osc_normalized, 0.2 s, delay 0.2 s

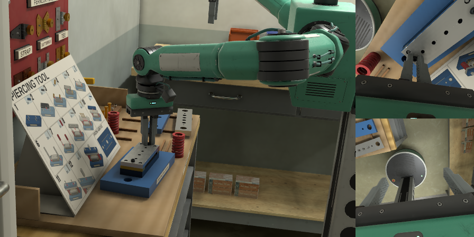R 410 -201 341, 0 0 -100, 0 -100 0, 110. L 497 429 94, -1 -1 -100, 85 52 -1, 8. Base. Camera 253 1670 566, 13 -94 -31, -99 -16 6

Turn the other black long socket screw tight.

[0.000, 0.000, 0.000, 0.000, 0.000, 0.000, -1.00, 0.000, 0.000, 0.000, -0.007, -0.010, -0.626, 0.99, 0.000, 0.000, 0.000]
